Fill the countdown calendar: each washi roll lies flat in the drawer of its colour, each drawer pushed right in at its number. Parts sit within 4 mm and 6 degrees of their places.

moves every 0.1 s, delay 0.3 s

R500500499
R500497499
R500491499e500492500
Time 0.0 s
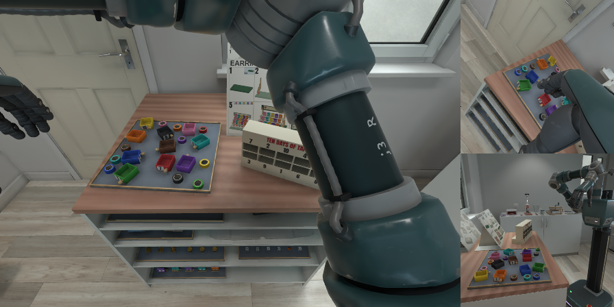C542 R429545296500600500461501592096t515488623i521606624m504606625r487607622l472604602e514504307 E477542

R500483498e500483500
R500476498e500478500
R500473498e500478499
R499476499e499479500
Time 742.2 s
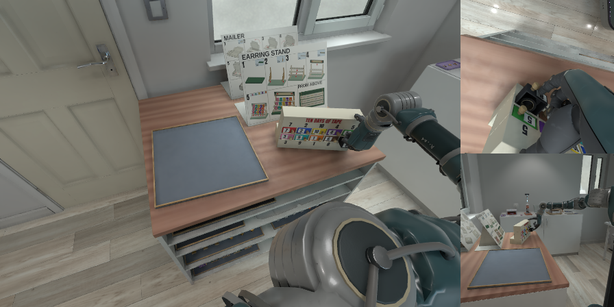C548 R610620382506551586497586449070t515486622i515597625m506544574r490540566l479539560e608569274 E450548

R499503501501500500500t499524503
R499503501501500500500t499525503i500497501
R499503501501500500500t499526503
Rt499526502i500493502
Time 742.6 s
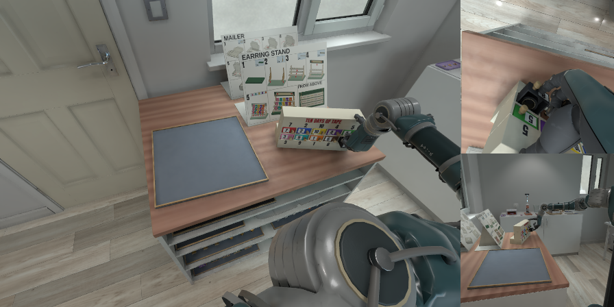C548 R610621383506546589497589454070t516486622i515599624m506544574r490540566l479539560e608571272 E450548

R500505501500500500500t499526501i500491502
Rt498526502i500490503
Rt498525501i500489503
Ri500488503
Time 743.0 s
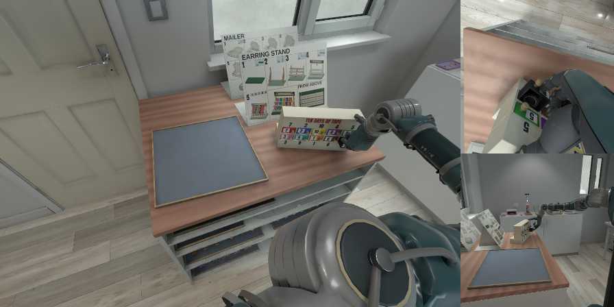C548 R610620383506543590497590457068t516491623i515603624m506544574r490540566l479539560e608572271 E450548

Ri500487502
R499506500499500499500t498525501i501487502
R499506501501500499500t498525502i501486502
R499506501503500500500
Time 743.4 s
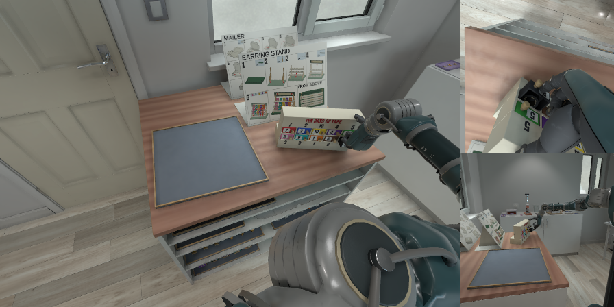C548 R610620384506543590497590457065t515492624i514601625m506544574r490540566l479539560e608572271 E450548

R499505502504500500500i501485502
R499504502504500499500t498526502
R499504502504500499500i501485502
R498504502504500500500
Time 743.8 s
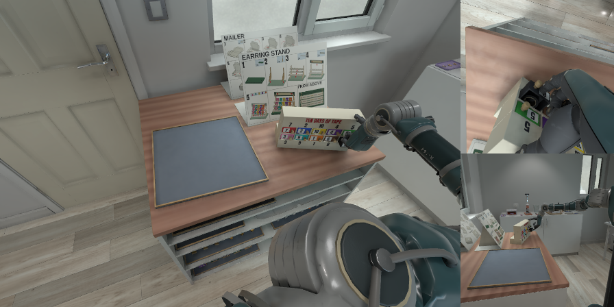C548 R610620384506541591498591459065t515492623i514600625m506544574r490540566l479539560e608572270 E450548

R498504502505500500500i502484503
R498504502504500499500
Rt498524502
Ri502484502
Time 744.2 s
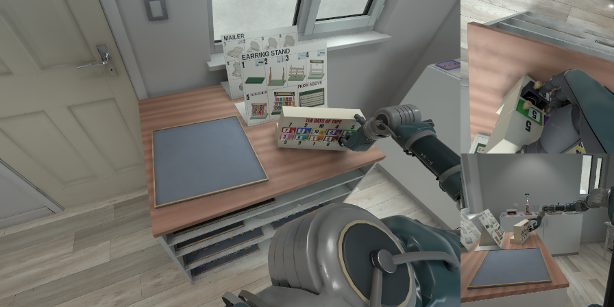C548 R610620384506536593498593464064t514492624i514599625m506544574r490540566l479539560e608574268 E450548

Rt497523503i501484502
hold
R499502501502500500500t497523503
R499503502503500499500i501485501
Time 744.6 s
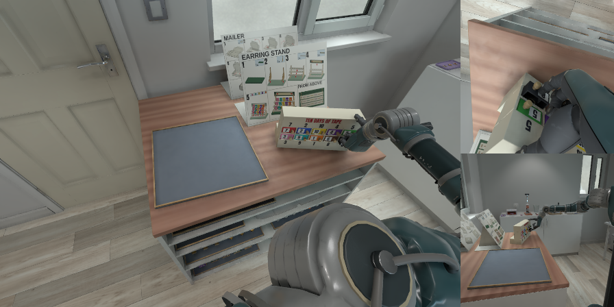C548 R610620385506533594498594467064t515492623i515597626m506544574r490540566l479539560e608575267 E450548

R498503503504500499500t498524502
R498504503505500499500
R498504503505500499500t498525502e500501498
R498504503505499499500i501486501e501496498
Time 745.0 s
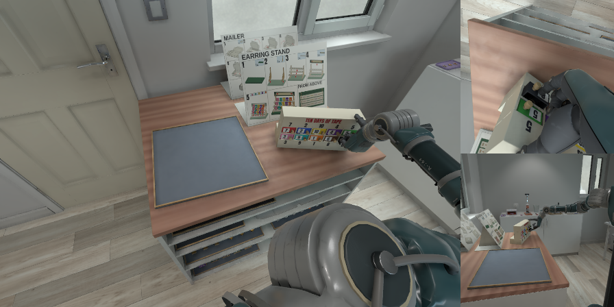C548 R610620385507531595498595469064t514491624i515596626m506544574r490540566l479539560e607575267 E450548

R498503502505499499500t498526502e501496498
R499504502506500499500t498526502i501490501e501497498
R499505502506500499500t499525502i501493501e501498498
R498505502506500499500t499525502i501495501e500500498
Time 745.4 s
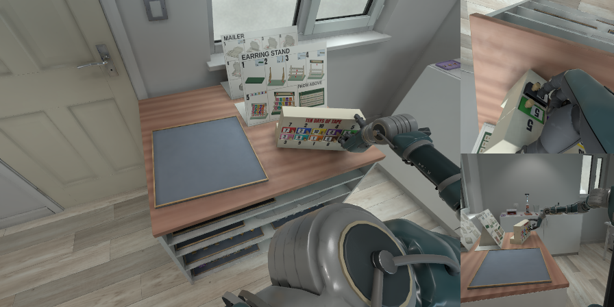C548 R610621386506524597498597476060t514493624i515592626m506544574r490540566l479539560e607576265 E450548

R498505502504500499500t499525502i501496501e500500499
Ri501497501e500501500
Rt498525502i500497501
R499504501i500498500
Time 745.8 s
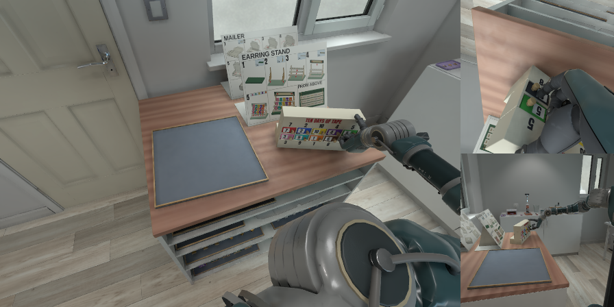C548 R610621387507516598499599484058t515494624i516591626m506544574r490540566l479539560e608574264 E450548

Ri500499500
R499505500t498525501i501500500
R498505497499500500500i500501500e501495500
R499501496497500500500i500501500e503484502
R499493496495500500500i500502500e504477505
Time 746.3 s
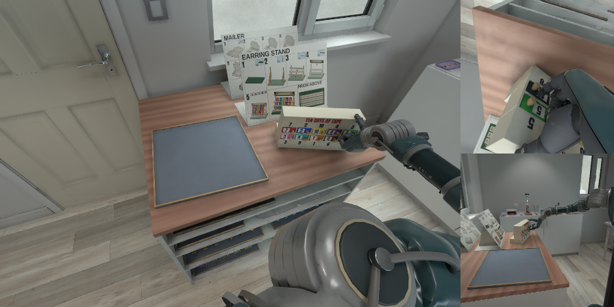C548 R611620387507516598499599484058t515495624i515592626m506544574r490540566l479539560e608573265 E450548

R498487497493500500500i500503499
R498487498493500500500
R498489495494500500500t499514500
R497489488t499507500
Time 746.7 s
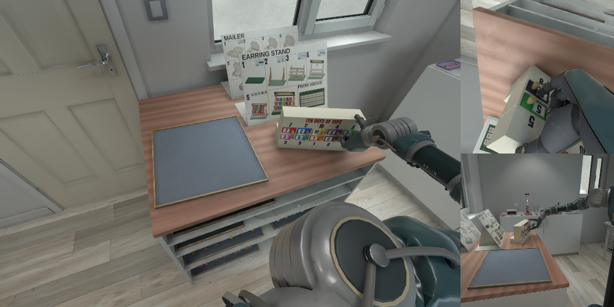C548 R610619386507520598499598480054t514500625i515594626m506544574r490540566l479539560e609567265 E450548

R496489483498498499500t500502500
R495491483497495498500t501494500
R494496487494492496500t501497498i499494500
R492501491491489494500t501501498i499489500
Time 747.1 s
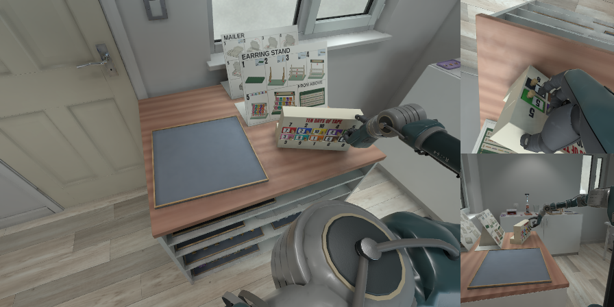C548 R610614383507528596498596472040t513515626i515596625m506544574r490540566l479539560e610561264 E450548

R490504493489487493500t501504499i500488500
R490505493489487493500t500508500i500488500
R489505493489487492500t500509500i500488500
R489505494489487491500t500509500i500488500e499490514
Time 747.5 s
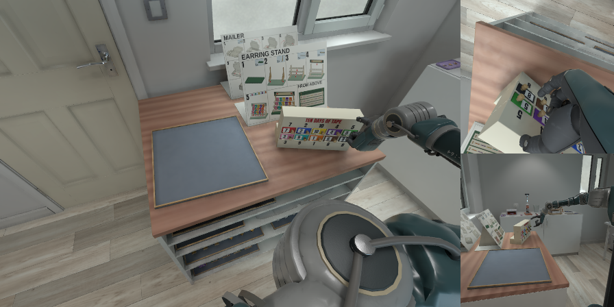C548 R608613378498535594507593465039t514513624i515590625m506544574r490540566l479539560e610556262 E450548

R487505495490487491500t500508500i500488500e498492517
R487505497490487490500t501506499i501491499m500500499r500500499l500500499e498492518
R486505498491488489500t500499500i500499500m500500501r499500500l501500500
R486505499492488489500t500501500i500498500m500500501
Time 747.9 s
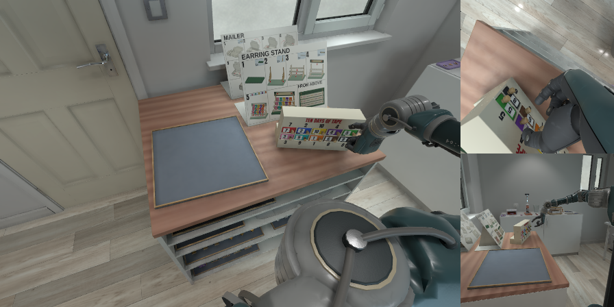C548 R603616374486551585525585453022t515522624i515574625m506544574r490540566l479539560e610550266 E450548

R485507499492488488500t501514496i502485496m500500498r500500499l500500499
R484506500493488487500t500501500i500499500m500500499r501500500l499500500
R483506501494488487500i499503501l500500501
R484505502494488487500m500500501r500500501l501500501
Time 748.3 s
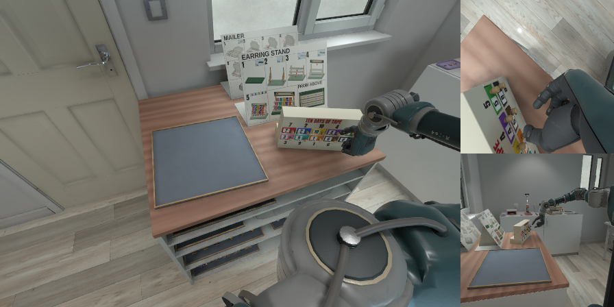C548 R598619373480564574546573449015t515526624i515568625m506543575r490540566l479539560e609546272 E450548

R484505503495489486500m500500501
R483506504496489486500e493499524
R482506505497489486500
R483506505498489485500
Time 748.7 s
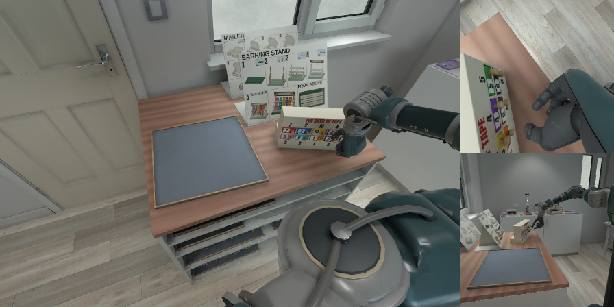C548 R592622373481574564567558453012t515528624i515565625m506544574r491540566l479539560e607542281 E450548

R482506505499489485500
R482506506500489485500
R482506507501489485500
R483506507502490484500
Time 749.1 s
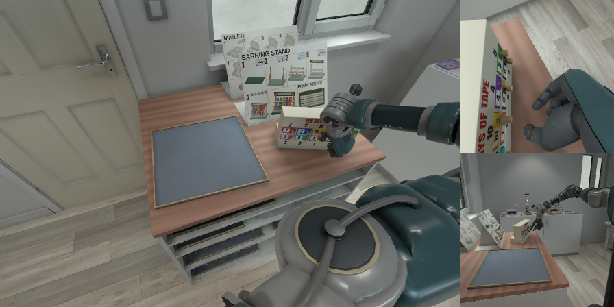C548 R586625374487581558584540463013t515527624i515566625m506544574r490540566l479539560e604541290 E450548

R483507508503490484500
R482507508505490485500
R483506508506491487500
R486504506505493490500
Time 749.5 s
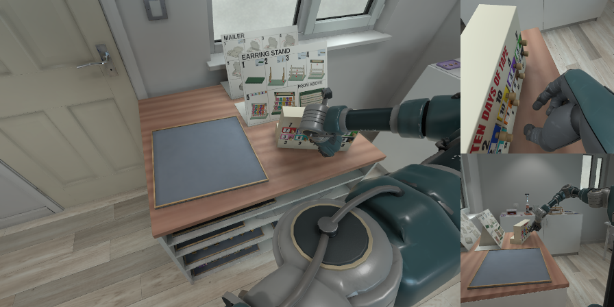C548 R579628377496582557595520478013t515527624i515566625m506544574r490540566l479539560e599541301 E450548

R491502504503495493500
R496501501
R499500499501500499500
hold
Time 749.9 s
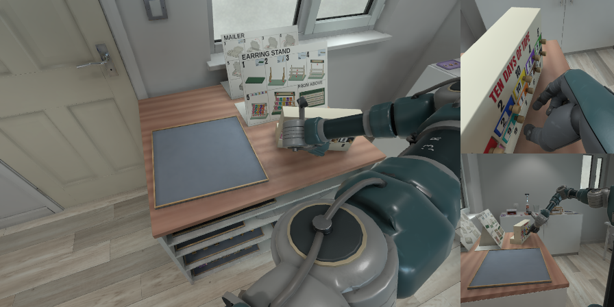C548 R573630381503578563600503491013t515527624i515566625m506544574r490540566l479539560e594544310 E450548

hold
R500500500
R500500502
R501501504
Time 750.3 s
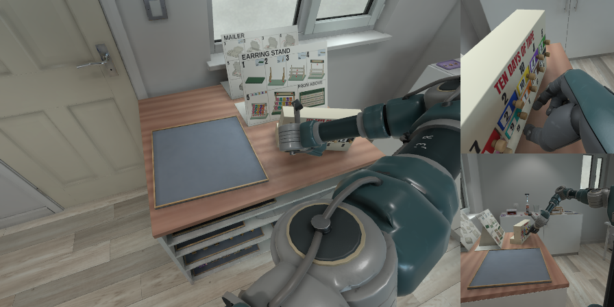C548 R572631381505577564600500493013t515527624i515566625m506544574r490540566l479539560e593544311 E450548

R501502506
R501502507
R501502507t500503500i500497500
R500501505t500505500i500495500
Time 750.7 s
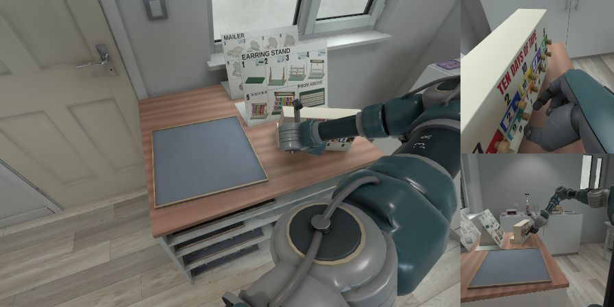C548 R572631383505577564600500493013t515527624i515566625m506544574r490540566l479539560e593545312 E450548

R500501502t500505500i500495500
R500500500t500504500i500494500
Rt500504500i501494500
Rt500504500i501494500
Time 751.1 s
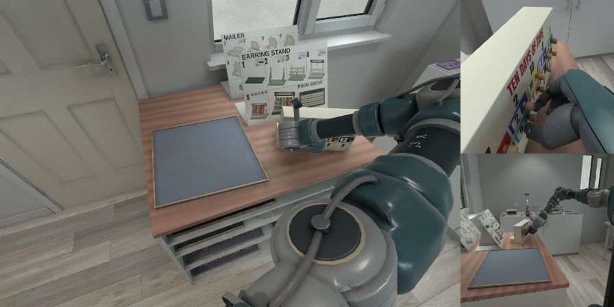C548 R573632386504577564600500493008t515531624i515562626m506544574r490540566l479539560e592546313 E450548

Rt500499500i501494500
Rt501505498i501493497r500500499l500500499
Rt502517494i503483492m500500497r500500497l500500497
Rt503527489i505476487
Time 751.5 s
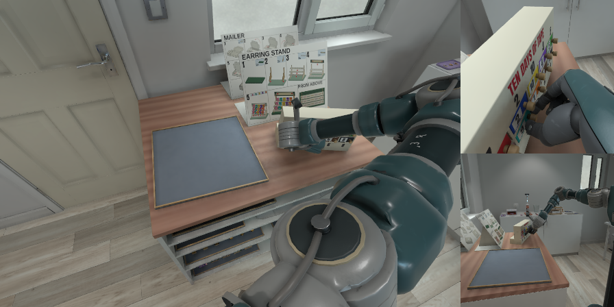C548 R573632386505577564600500493002t515533625i516557626m506544574r490540566l479539560e592546313 E450548

Rt503528488i505475487m500500497r500500497l501500497
Rm500500497r500500497
Rm500500497r500500497l501500498
Ri505475487m500500497r500500497l500500498
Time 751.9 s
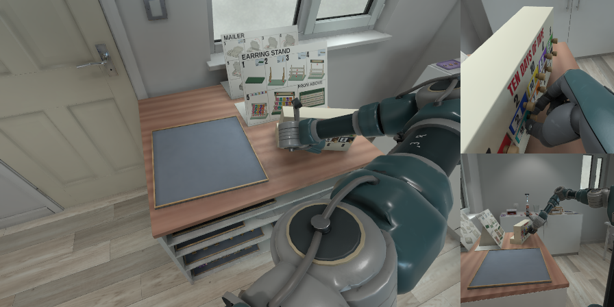C548 R573632386505577564600500493000t515535624i516555625m506544572r490540563l479539557e591546313 E450548

Rm500500497r500500497l500500498
hold
R500499498m500500497r500501498l500501498
hold
Rm500500497l500501498
Rm500501498r499501499
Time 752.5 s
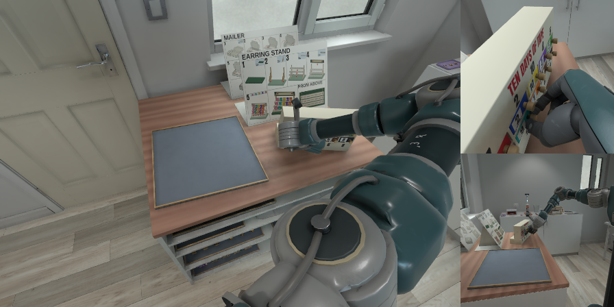C548 R573632386505577564600500493000t515535624i516555625m506544566r491540558l479540553e591546313 E450548

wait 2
Rm500500499r500501499l500501499
R500500498
R500501497
R500501496
R499500494
R499500493
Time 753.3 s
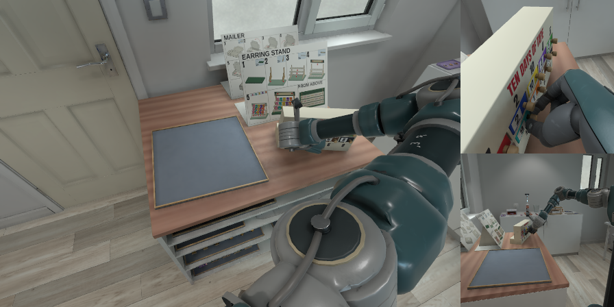C548 R573632386505577564600500493000t515535624i516555625m506545563r490542556l478542551e592546313 E450548

R499500493e502502498
R499500493e502502498
R499499493e501502498
R499499493
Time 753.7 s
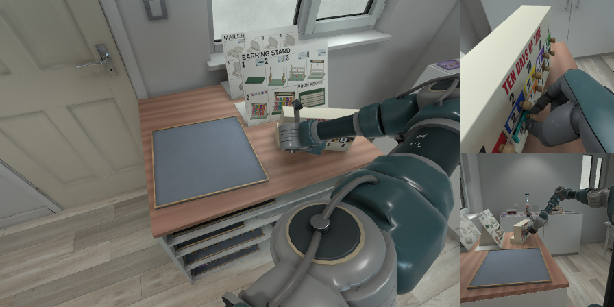C548 R573633384505577564600500493000t516535624i517555625m506545563r490542556l478542551e592545313 E450548

R499499493
R499499493
R500500494
R500500494
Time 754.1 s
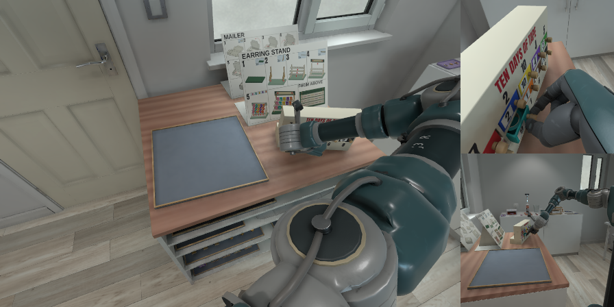C548 R573632382505577564600500493000t516535624i517555625m506545563r490542556l478542551e593545312 E450548

R499499493
R499499493
R499499494
R500500495
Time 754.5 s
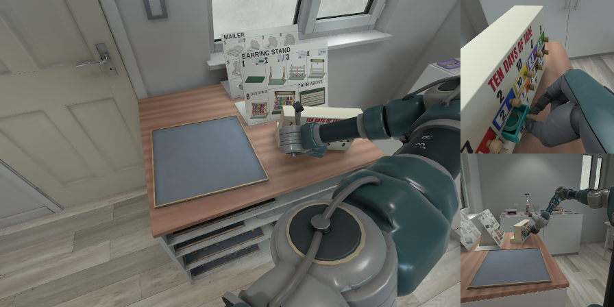C548 R573632381505577564600500493000t516535624i517555625m506545563r490542556l478542551e593544311 E450548

hold
hold
hold
hold
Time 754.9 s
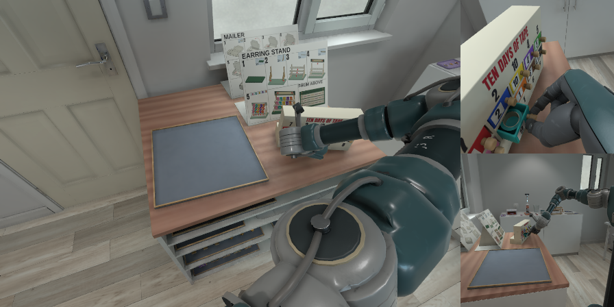C548 R572632379505577564600500493000t516535624i517555625m506545563r490542556l478542551e593544311 E450548

R499499497
R499499495
R499499494
R500500494
R500500494
R499499493
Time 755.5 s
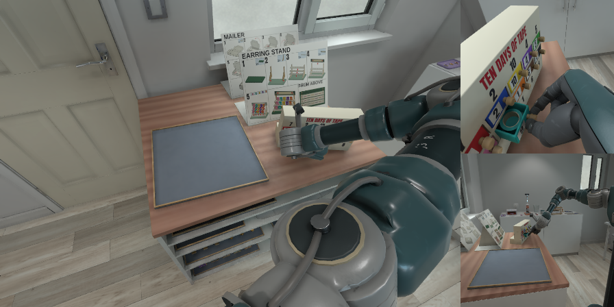C548 R572632378505577564600500493000t516535624i517555625m506545563r490542556l478542551e593544310 E450548

R499499493
R500499493
R500499494
R499499494
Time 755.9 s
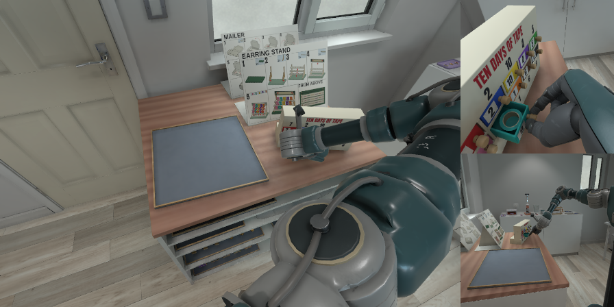C548 R572632376505577564600500493000t516535624i517555625m506545563r490542556l478542551e594544310 E450548

R499499494
R500499494
R500499495
hold
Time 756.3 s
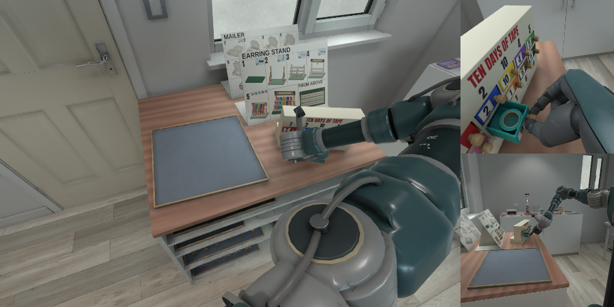C548 R572632375505577564600500493000t516535624i517555625m506545563r490542556l478542551e594543309 E450548

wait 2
Rt501514496i502487495
Rt501500500i500499500
Rt500499500i500501500
Rt500499500i500501500
Rt500499499i500502499
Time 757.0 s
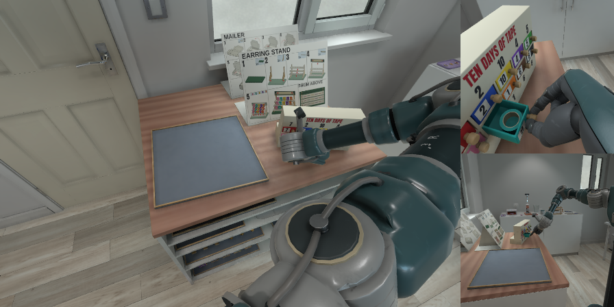C548 R572632374505577564600500493000t516535624i516555625m506545563r490542556l478542551e594543309 E450548

Rt500498499i500502499
Rt500493500i499509500m500499504r500499504l500499503
Rt500494501
Rt500498501m500499508r500499507l501498506
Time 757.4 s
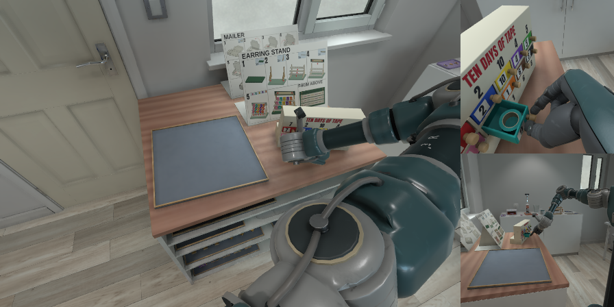C548 R572632374505577564600500493004t516532624i516557625m506545563r490542556l478542551e594543309 E450548

Rl500499503
Rm500501504r500500504
Rm500500502r500500502l500500502
R499498498m500500502r500500502
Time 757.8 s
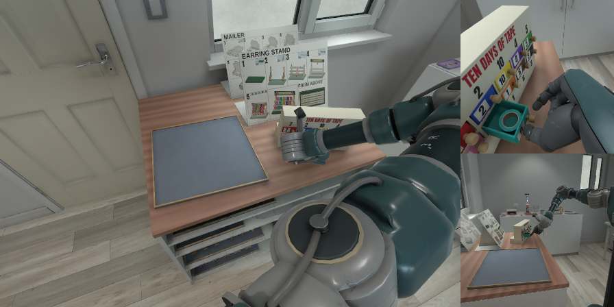C548 R572632374505577564600500493013t515526624i515566625m507543568r490541561l478540554e594543309 E450548

R499495498m500500502
R499490497m500500502l501500502
R499485495
R500484496498500502500
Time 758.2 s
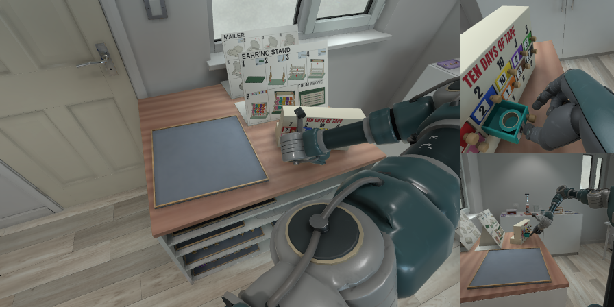C548 R572631373505577564600500493012t516528625i515566625m507543572r490540565l478539558e594543309 E450548

R502487500494502505500
R505492504491503507500t500494500i500505500e507498489
R506496507489504509500t500489500i500511500e506501491
R506497507488505510500t500485500i500515500e504503494
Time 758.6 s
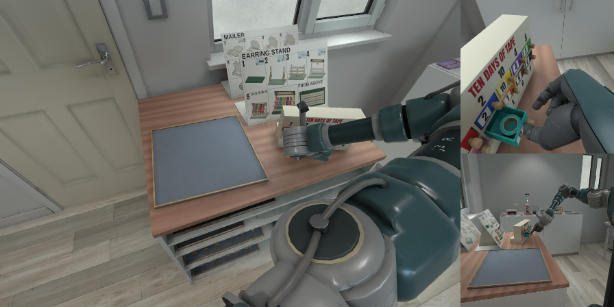C548 R572626372503578562600502493012t516528625i515566625m507543574r490540566l479539559e596540306 E450548

R505497507488504510500
R504497506490503509500
R503498504493502506500
R501499501496502504500
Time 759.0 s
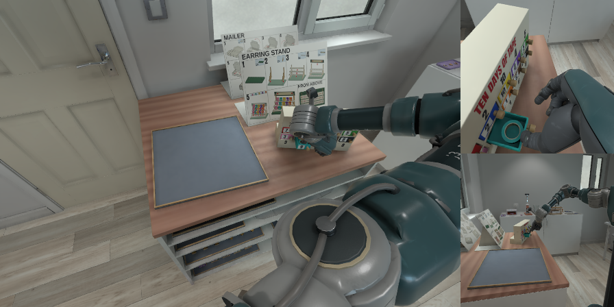C548 R575625375496587549598513485031t515515625i515579625m507543574r490540566l479539559e599541302 E450548

R500499500
R500499499500500500500
hold
hold
